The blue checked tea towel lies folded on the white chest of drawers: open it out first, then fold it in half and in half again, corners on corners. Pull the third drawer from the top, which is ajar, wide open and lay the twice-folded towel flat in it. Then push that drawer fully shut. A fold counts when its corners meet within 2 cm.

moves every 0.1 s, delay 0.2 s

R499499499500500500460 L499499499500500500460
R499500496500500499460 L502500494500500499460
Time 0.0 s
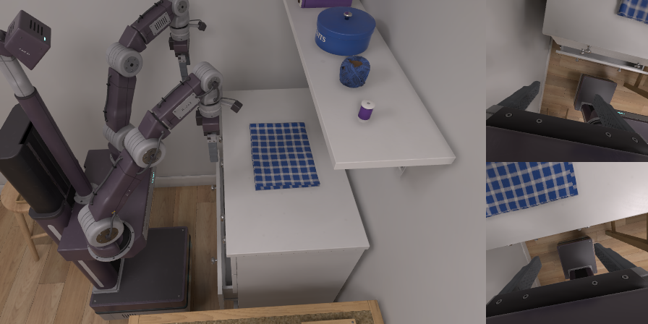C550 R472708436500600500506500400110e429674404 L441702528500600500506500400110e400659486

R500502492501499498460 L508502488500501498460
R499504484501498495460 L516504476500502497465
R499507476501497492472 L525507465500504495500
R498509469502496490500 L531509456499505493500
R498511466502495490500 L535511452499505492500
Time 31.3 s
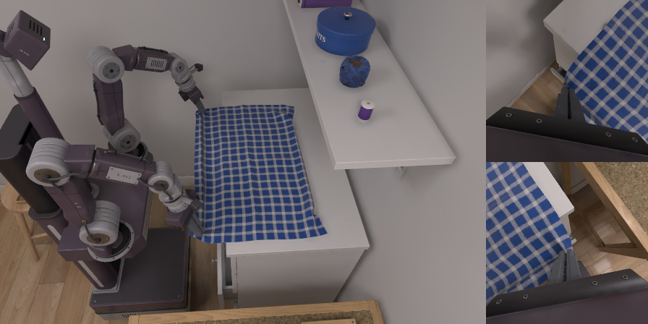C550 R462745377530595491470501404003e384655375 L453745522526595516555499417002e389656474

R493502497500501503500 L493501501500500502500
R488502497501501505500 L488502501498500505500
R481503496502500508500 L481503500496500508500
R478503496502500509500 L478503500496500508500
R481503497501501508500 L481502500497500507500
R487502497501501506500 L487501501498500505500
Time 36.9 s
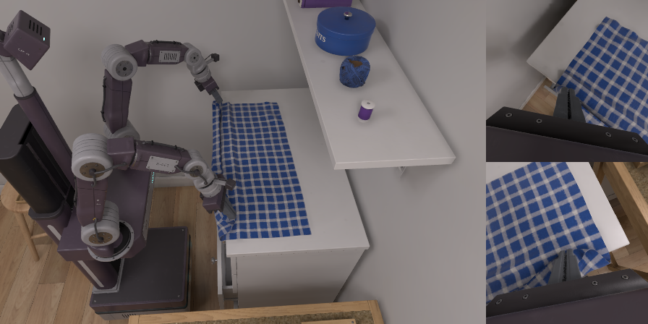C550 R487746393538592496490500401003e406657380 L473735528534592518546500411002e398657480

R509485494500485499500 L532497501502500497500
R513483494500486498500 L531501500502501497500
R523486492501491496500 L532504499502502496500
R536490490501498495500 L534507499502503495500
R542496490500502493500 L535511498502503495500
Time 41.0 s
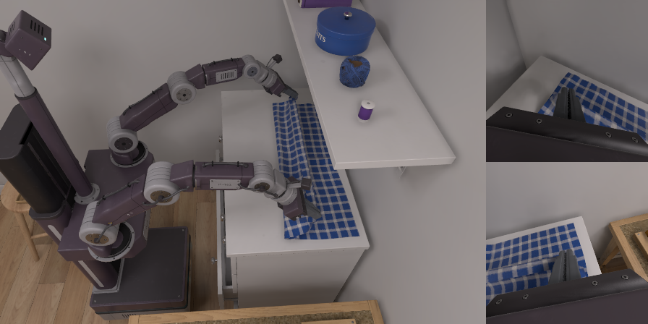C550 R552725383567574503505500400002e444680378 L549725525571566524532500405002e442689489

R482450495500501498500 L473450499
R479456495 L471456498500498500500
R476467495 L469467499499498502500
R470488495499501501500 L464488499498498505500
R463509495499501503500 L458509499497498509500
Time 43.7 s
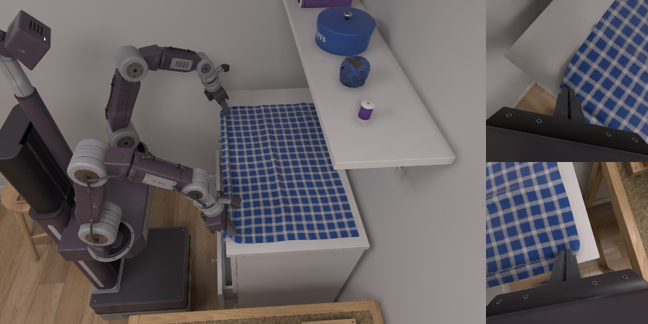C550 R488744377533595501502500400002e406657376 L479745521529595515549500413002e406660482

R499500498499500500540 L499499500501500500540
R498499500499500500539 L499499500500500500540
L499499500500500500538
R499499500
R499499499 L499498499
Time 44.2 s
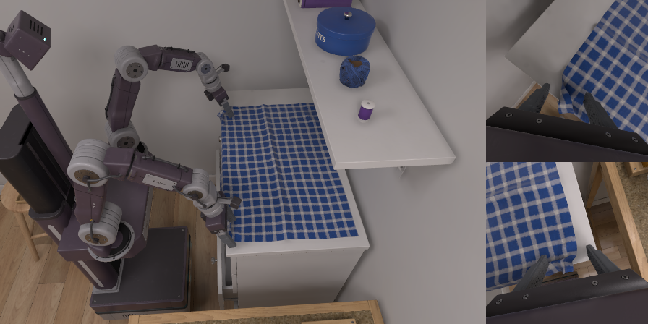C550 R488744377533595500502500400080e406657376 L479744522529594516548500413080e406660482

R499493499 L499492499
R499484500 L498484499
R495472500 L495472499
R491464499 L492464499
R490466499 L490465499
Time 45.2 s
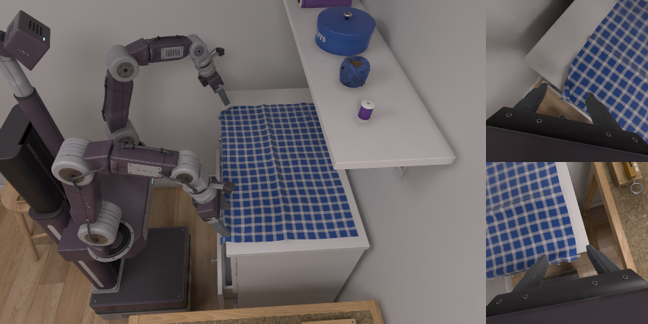C550 R484727377533594500502500400080e398656376 L475727521529594516548500413080e400658479

hold
hold
L499499500
hold
L499499500
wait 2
L496506496
L492513492
L489522488
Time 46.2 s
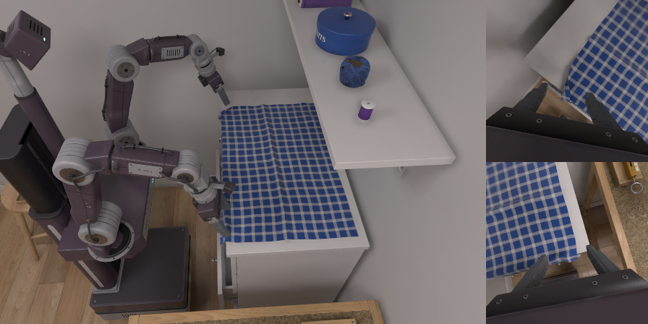C550 R484727377532595500502500400080e398656376 L475727522529594516549500413080e400658479

L489528487500501500500
L491529490
L495527496
L497521503
L497515508
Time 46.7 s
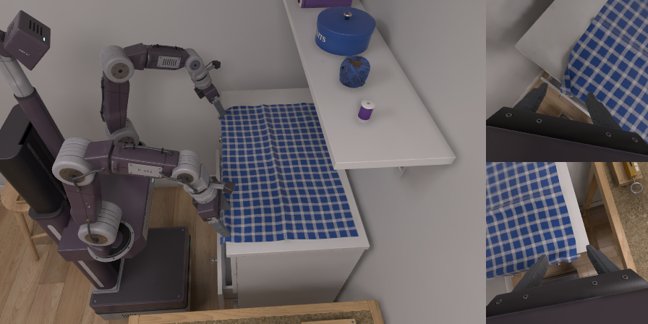C550 R484727377532595500502500400080e398656376 L470739517529594516548500412080e397657477

L496507515
L494502522500499500500
L494499526
L494499527500499500500
L494499527
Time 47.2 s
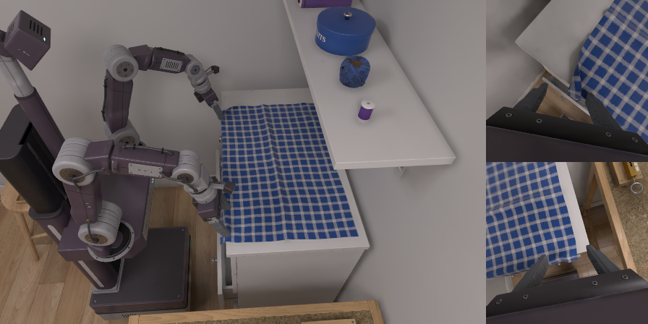C550 R484727377532595500502500400080e398656376 L468746523529595516548500412080e399658480

L494499527501499500500
L495499527501498500500
L495498526
L495495525
L495489522501500499500
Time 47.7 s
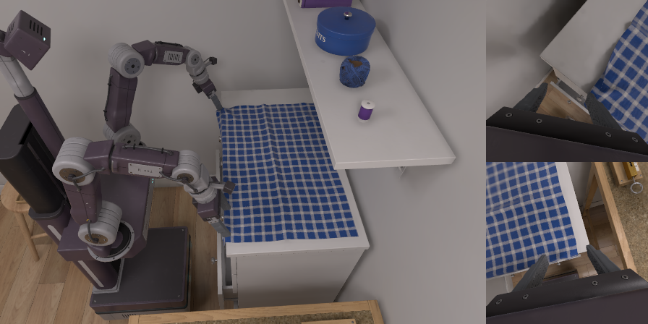C550 R484727377533595500502500400080e398656376 L466746537528595516550500413080e402660486

L496477515502501498500
L497466509502502497500
L498468504502502497500
L498477503502501498500
L500487501
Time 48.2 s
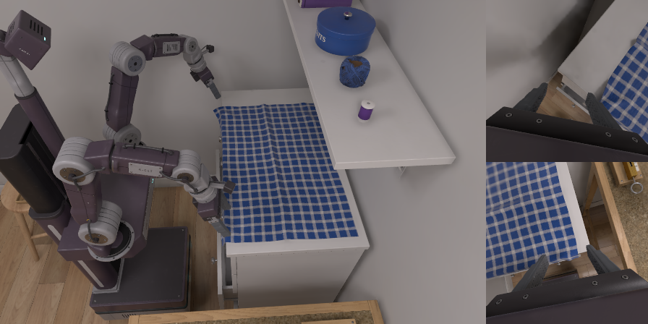C550 R484727377532595500502500400080e398656376 L464737547531594517549500413080e401660489

hold
hold
hold
hold
R498500499503504500500 L499499498498497498500
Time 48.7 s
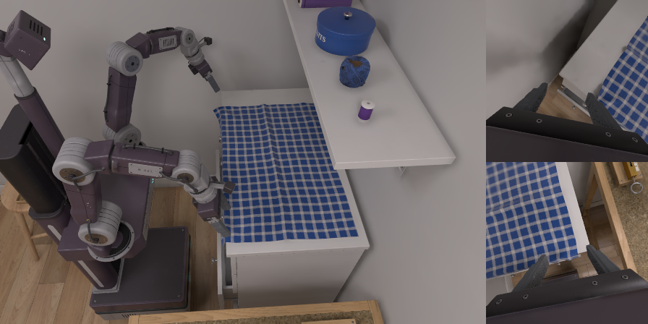C550 R484727377532595500502500400080e398656376 L464731548533593518548500412080e400660488

R496500499507508500500 L499499495495494496500
R493501499513514499500 L499499492491489494500
R492502500517520499500 L499500489488484492500
R491502499520524500500 L499499487486481490500
R490502499521525500500 L499499486485480490500
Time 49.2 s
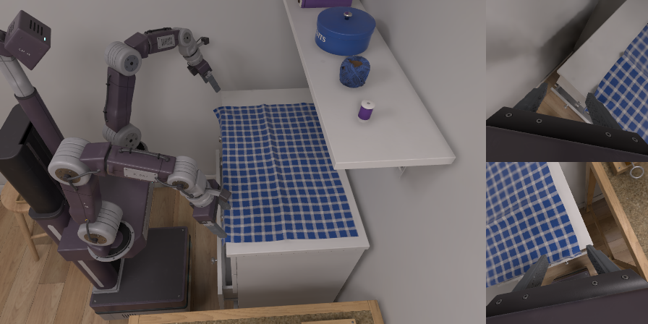C550 R482728377534594508486513402080e396656375 L463731546537592514558489419080e399659488

R490502499522525499500 L499499486485480490500
R490501499522525499500 L499499486485480490500
R491501498521525500500 L499498487485480489500
R491502498521525500500 L499498487485480489500
R491502498522525500500 L500499487485481490500
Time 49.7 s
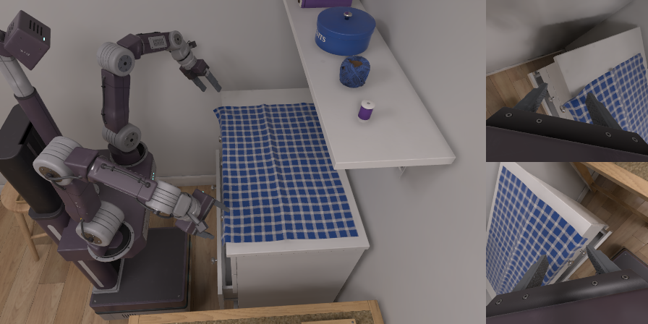C550 R477729377543586526446548431080e389655376 L463731539550586505577458452080e394658485

R491502498522524500500 L500499488485481490500
R491504498521520499500 L498502487486482488500
R490508498521515498500 L497506486488485486500
R488516498521504495500 L495514483491491483500
R489523498520493490500 L493522482495496481500
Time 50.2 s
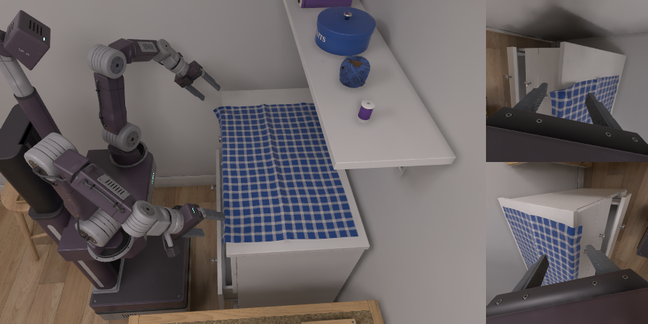C550 R472731376558573537428567481080e383656379 L463732532566575504575434494080e389656479

R493527498518486484500 L495528484497501480500
R497528499514485481500 L499528487498504481500
R500523500509489483500 L501522493499504486500
R500515500505494488500 L501514497499503491500
R499507501502497494500 L501507499
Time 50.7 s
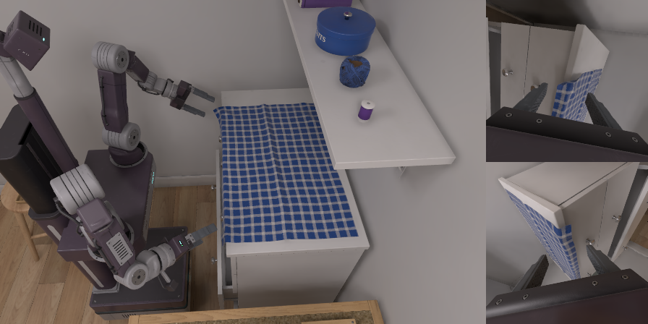C550 R468743375563541566448585497080e403659358 L460744524587549499549413503080e390658487

R500503501 L500502500500501499500
R500501500
hold
R500500500499500500484 L501500499500501499484
R502502500500500498500 L503502496499502498500
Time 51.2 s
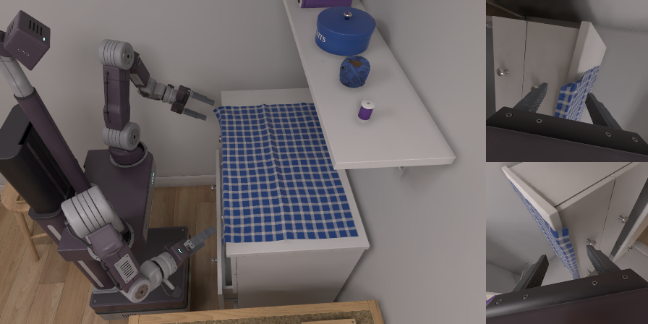C550 R468746375563534570455589498080e410665347 L460747524590544497544410503080e391661496

R505505501500500496500 L505504493499503496500
R509508501500501492500 L509507489499504493500
R513509501500502490500 L514508488499505490500
R516507501500503490500 L517506492499503490500
R518503502499503491500 L518503497500500491500
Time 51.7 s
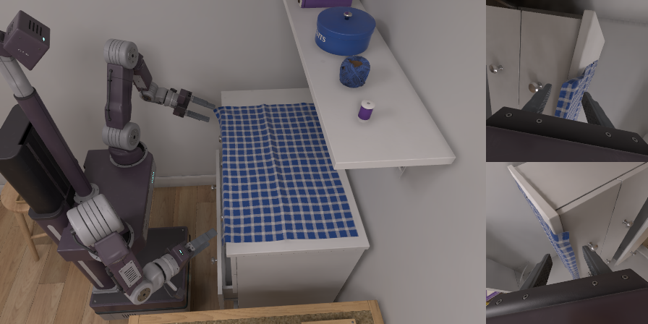C550 R471749375567528569463593498064e414668344 L463749520593537492537407502064e393664502

R514501501499503493500 L515500499501499493500
R510500500500503495500 L510500500501498495500
R504499500500502497500 L504499500
R501499500 L501499500
hold
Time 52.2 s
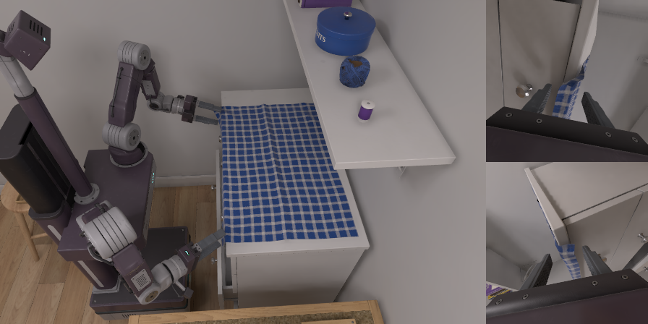C550 R478750376573519565476597499064e421674339 L471750519597524492524403501064e400672512

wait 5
R500498500500500500460 L500498500500500500460
R500497500500500501460 L500497500500500500460
R500496500500500502460 L499496499500501501460
R499495500500499502460 L499495499500501502460
R499495500500499501475 L499494500500500502484
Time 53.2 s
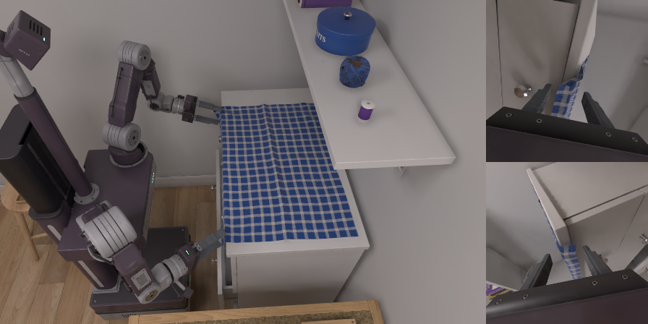C550 R478750376573520565475597498055e421674340 L471750519597524492524403501053e400671511

R500495500500500501500 L500494500
L500497500500500501500
R500498500
L500499500
hold
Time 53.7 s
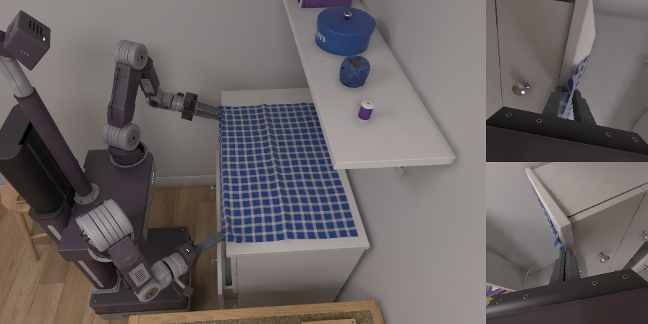C550 R478747376572522566473596498001e419671342 L471748519596527491527404501024e399668508

L499499501
L499500504500499500497
L499500508500498500500
L500499512501497500506
L500499514501496500500
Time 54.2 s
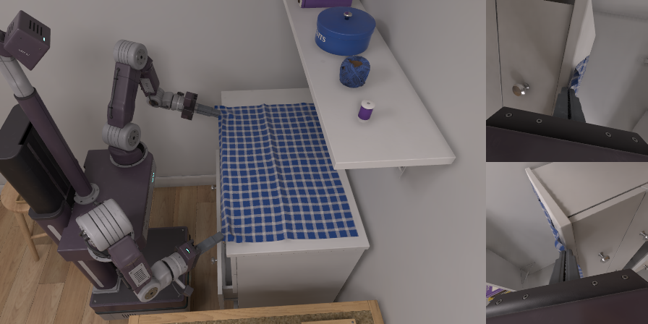C550 R478747376572522566473596498001e419671342 L471748519596527492527404501002e399668508

L499499514501496500500
L499499511501497500500
L499499508501498500500
hold
L500500501500499500500
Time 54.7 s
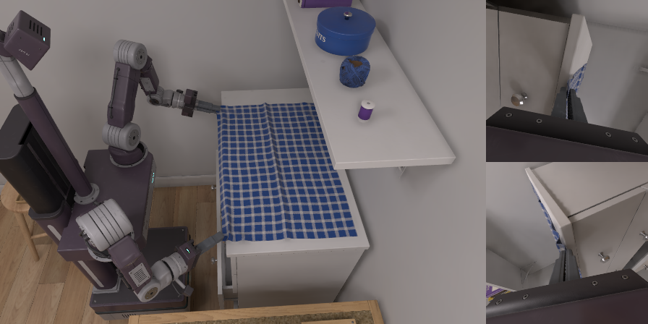C550 R478747376572522566473596498001e419671342 L471747526596527498527404501006e398669508

L500500500
hold
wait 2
R498499500 L500499500500500500494
R496499500
R493498499500499500500
